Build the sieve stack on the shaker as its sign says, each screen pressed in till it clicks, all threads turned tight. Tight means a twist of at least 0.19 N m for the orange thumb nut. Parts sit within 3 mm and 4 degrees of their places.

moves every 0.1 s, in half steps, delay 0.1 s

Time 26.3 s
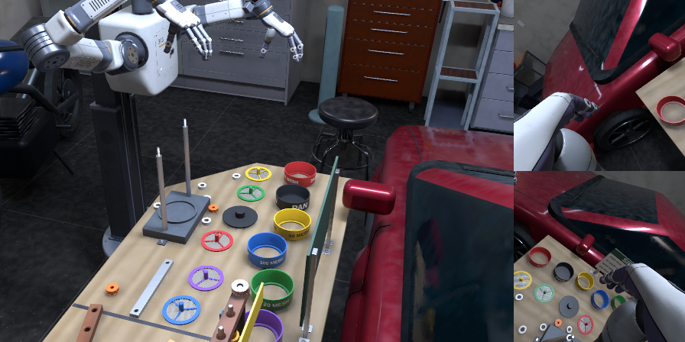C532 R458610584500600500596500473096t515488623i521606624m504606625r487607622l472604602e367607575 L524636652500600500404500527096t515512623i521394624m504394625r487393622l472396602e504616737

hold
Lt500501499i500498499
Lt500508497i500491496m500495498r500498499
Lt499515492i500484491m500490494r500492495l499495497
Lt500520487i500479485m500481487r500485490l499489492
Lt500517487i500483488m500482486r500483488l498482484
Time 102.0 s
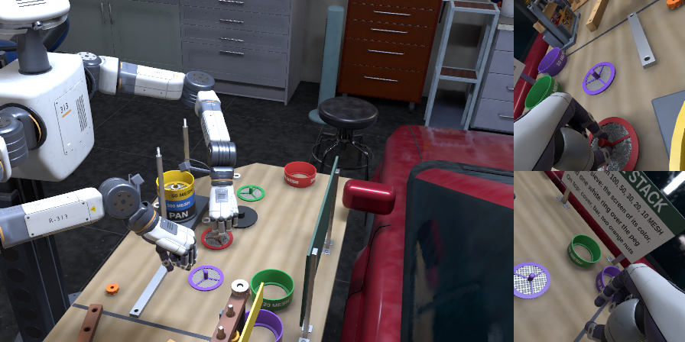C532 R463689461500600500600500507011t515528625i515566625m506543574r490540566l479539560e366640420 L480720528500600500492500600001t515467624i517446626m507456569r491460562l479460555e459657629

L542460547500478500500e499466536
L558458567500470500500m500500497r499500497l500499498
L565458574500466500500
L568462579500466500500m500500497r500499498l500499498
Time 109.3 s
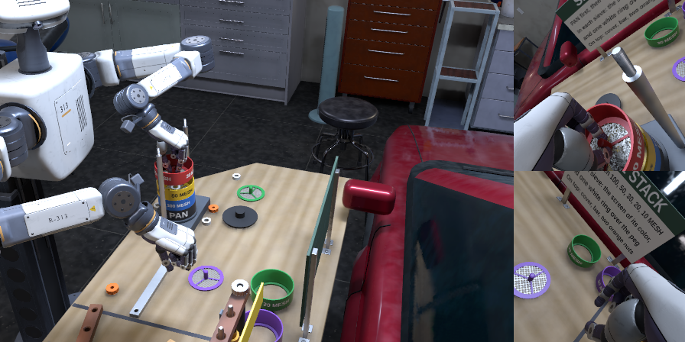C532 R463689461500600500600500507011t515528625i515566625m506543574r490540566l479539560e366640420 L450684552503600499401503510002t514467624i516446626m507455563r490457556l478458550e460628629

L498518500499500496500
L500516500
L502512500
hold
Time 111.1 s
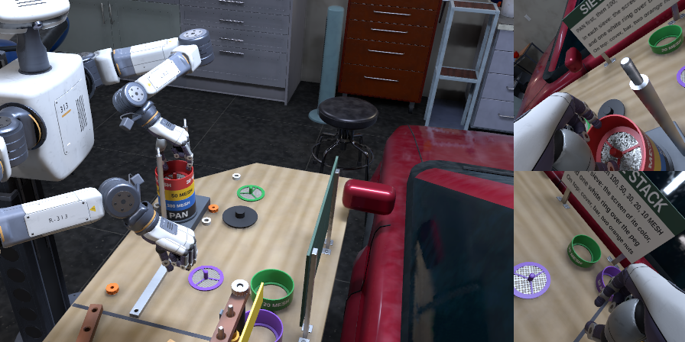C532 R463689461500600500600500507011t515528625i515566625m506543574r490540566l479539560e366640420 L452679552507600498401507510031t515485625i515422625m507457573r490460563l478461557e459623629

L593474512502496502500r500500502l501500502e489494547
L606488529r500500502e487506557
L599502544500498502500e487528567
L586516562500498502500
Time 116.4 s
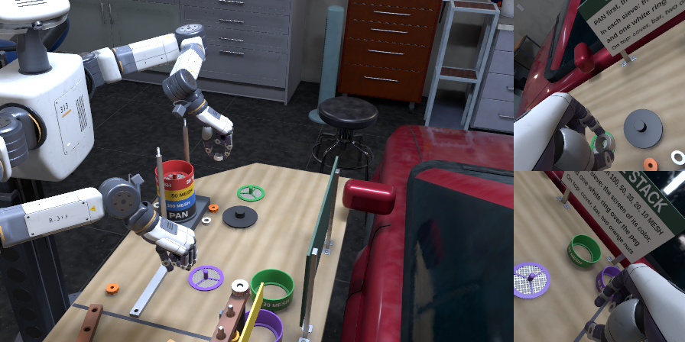C532 R463689461500600500600500507011t515528625i515566625m506543574r490540566l479539560e366640420 L477677562500600500400500509011t515472624i515437626m506455563r490458556l478459551e454625648

L407502457e516484438
L413512475e512492449
L425518487500502502500e508500459
L444516495
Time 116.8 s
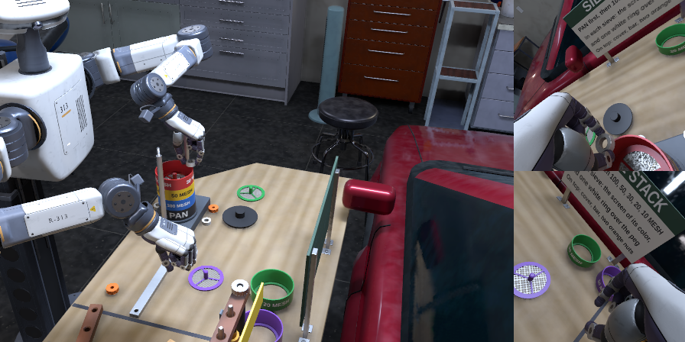C532 R463689461500600500600500507011t515528625i515566625m506543574r490540566l479539560e366640420 L458677552501600500400501510011t516472625i515437626m506455562r490457556l478459551e458621634

L461514501
L480508500
hold
L500500500
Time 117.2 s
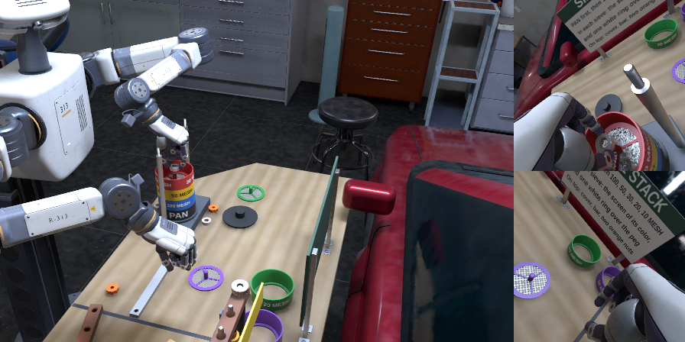C532 R463689461500600500600500507011t515528625i515566625m506543574r490540566l479539560e366640420 L449680552500600500401500510011t516471625i515437626m506455562r490457556l478459551e459622630

hold
L500502500
L500506500
L500514500
L500520500
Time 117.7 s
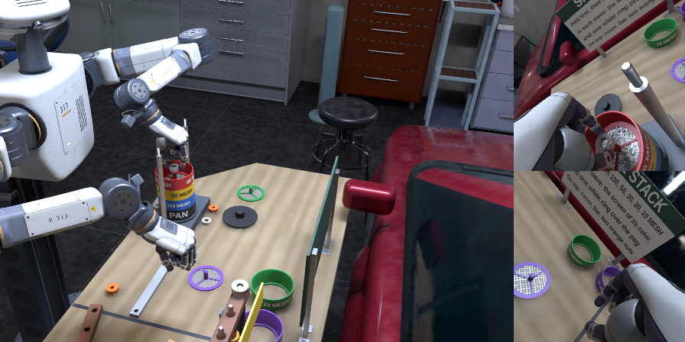C532 R463689461500600500600500507011t515528625i515566625m506543574r490540566l479539560e366640420 L449680552500600500401500510011t516471625i515437626m506455562r490457556l478459551e459622630

L500522500500500498500
L500526500
L500528500
L500522500
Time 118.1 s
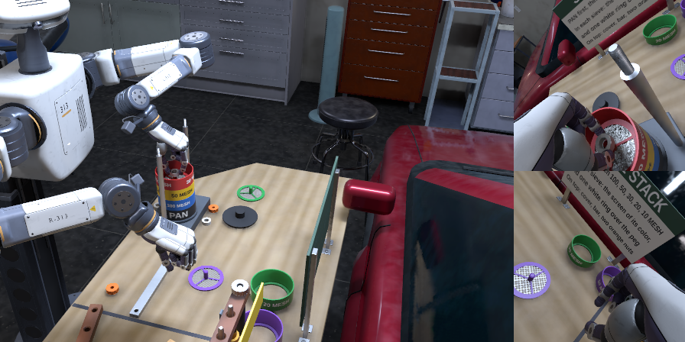C532 R463689461500600500600500507011t515528625i515566625m506543574r490540566l479539560e366640420 L449685552500600500401500510011t516471625i515437626m506455562r490457556l478459551e459625629

L502514500
hold
L500502500
hold
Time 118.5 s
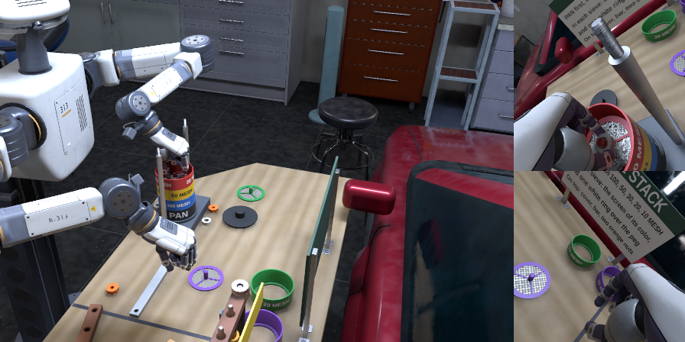C532 R463689461500600500600500507011t515528625i515566625m506543574r490540566l479539560e366640420 L450688552500600500401500510011t516472625i515437626m506455562r490457556l478459551e460627629

hold
R504502513500494500500t500494500i500506500 L500498500t500494499i501506499
R509506528500488500500 Lt500501500i500501500
R515510546500484500500 L500498500t500502500i500498500
R519512559500480500500 L502498500t500504500i500496500
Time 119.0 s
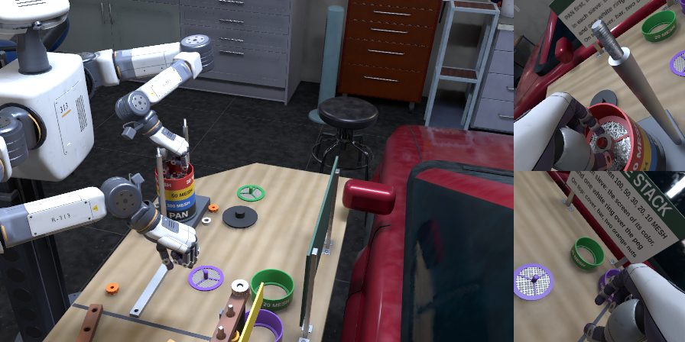C532 R464690464500600500599500511018t515524625i515570625m506543574r490540566l479539560e368640420 L449688552501600500401501510012t516472625i515436626m506455562r490457556l478459551e460627629

R523514570500476500500 L502498500t500507499i500491499m500500502r500501502l500501501
R527516579500472500500 L500496500t500505500m500503504r500503503l501503503
R528516583500472500500 L500480500i500496500m500501509r500501505l501502505
R528516583500474500500 L502462500m500501507r500501503
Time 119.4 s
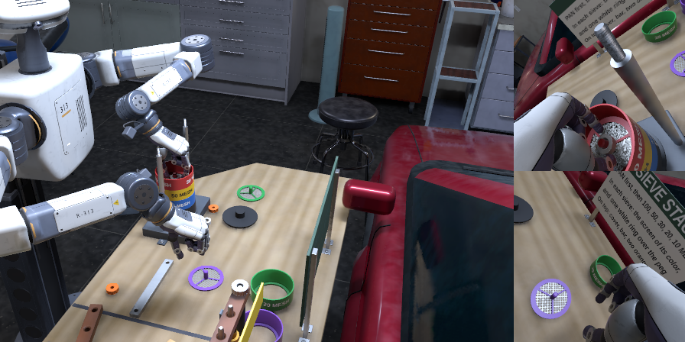C532 R469693478500600500596500528020t515522625i515572625m506543574r490540566l479539560e379641422 L449688552501600500401501510021t515479624i515428625m506456564r490458558l478460552e460627629

R527514581500476500500e569504524 L516450501t500499500m500499506r500500502l500500502e491466515
R527514581500476498500e568506528 L534446503m500500502r500500503l500500502
R528514583500478498500e568506530 L564452515m500500502r500499504
R528516583500478500500 L588464530m500500502
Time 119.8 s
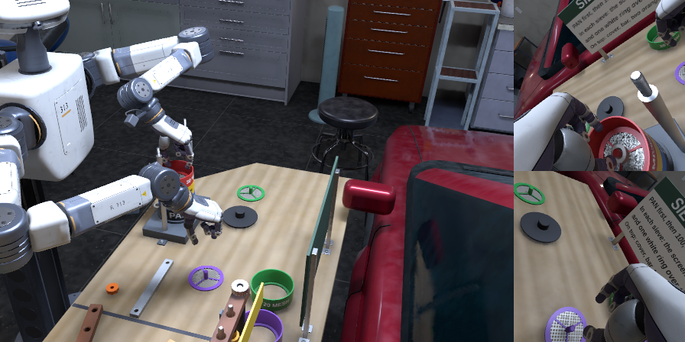C532 R475696496500600500589500545020t515522625i515572625m506543574r490540566l479539560e395643427 L453678552501600500401501510022t515479625i515427626m506457572r490459562l478461556e458621632

R530514583500480500500 L594474551r500500502l501500502
R530514583500480500500 L584482570m500499501
R527514581500482500500 L567496586500500500500r500501501e463512595
R525514580500482500500 L552504598l500500501e454516599
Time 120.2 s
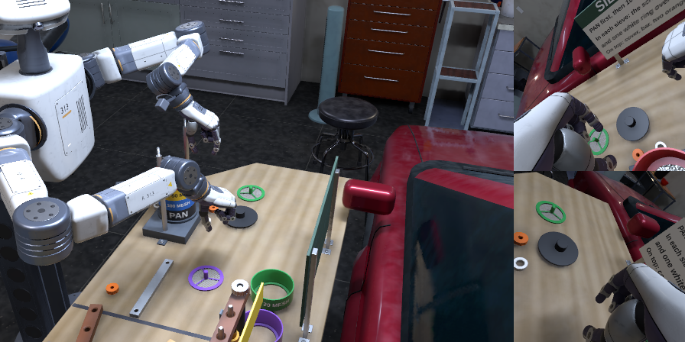C532 R482699514500600500581500559020t515522625i515572625m506543574r490540566l479539560e410645436 L472672562500600500401500510022t515479625i515427626m506457574r490459565l479461559e453622648

R525516582500484498500 L537510603r500501501e446522599
R526516585500484498500 L528516607e436526597
R527514583500486500500 L517520609e429528590
R525516582502486500500 L511524610e419526590
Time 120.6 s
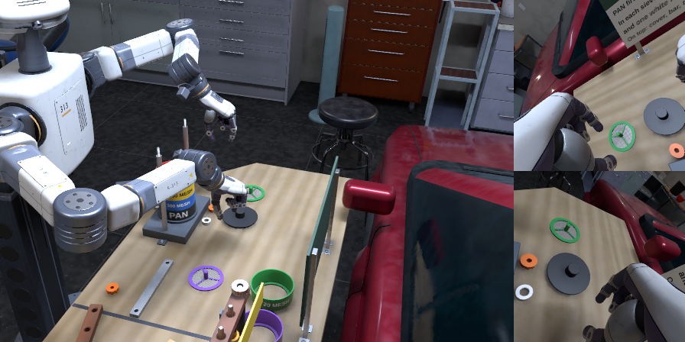C532 R488703531500600499573500569020t515522625i515572625m506543574r490540566l479539560e423647447 L481674583500600500401500511022t515479625i515427626m506456574r490460566l479461560e442626669

R525516582502488500500 L505526609
R525516582500490500500 L501526610
R524514584500490498500 L499528610
R522516584500490498500e535508572 L497530607
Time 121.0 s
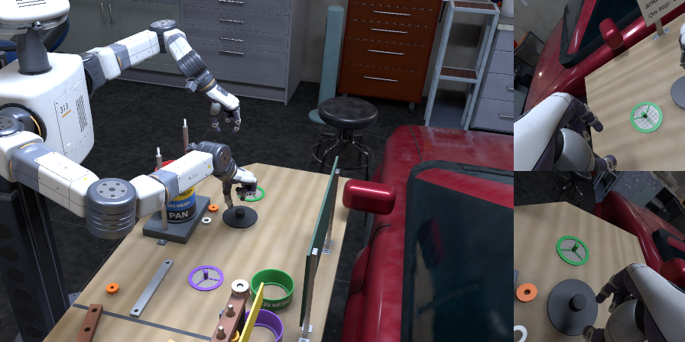C532 R493706549499600500566501575020t515522625i515572625m506543574r490540566l479539560e433651462 L482679607500600500401500510022t515479625i515427626m506456574r490460566l479461560e424632687

R522518584500492500500e532504576 L495530607
R521516582500494500500 L495528607
R520518583500494498500 L499528610
R521518582500494498500 L501526608
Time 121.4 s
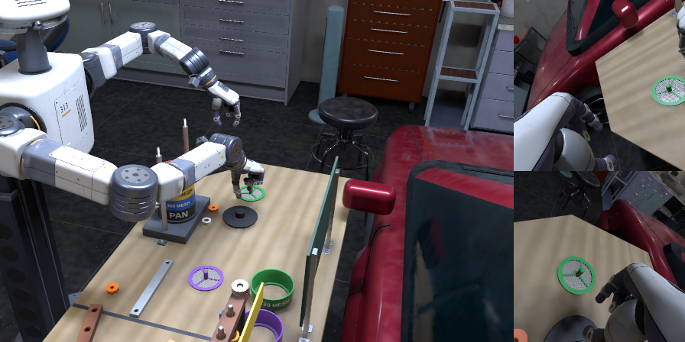C532 R498710567499600500561501579020t515522625i515572625m506543574r490540566l479539560e440652478 L482685630500600500401500511022t515479625i515427626m506456574r490460566l479461560e403637697

R517516571 L506522595
R514514562 L511516580
R512510545 L511510557
R508508532500498500500 L510506541
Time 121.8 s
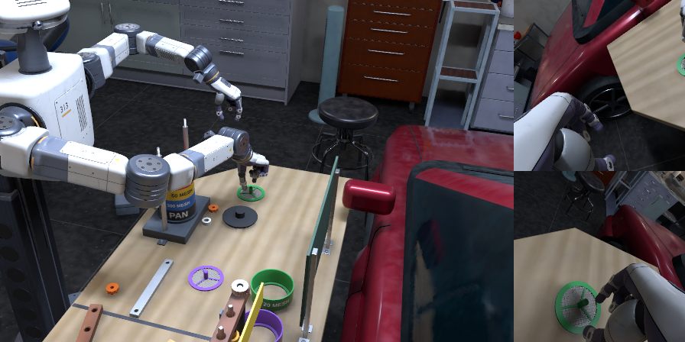C532 R502713583500600500559500581020t515522625i515572625m506543574r490540566l479539560e443656495 L483690651500600500401500510022t515479625i515427626m506456574r490460566l479461560e390640701

R503504517 L506502522
L503500507
hold
hold
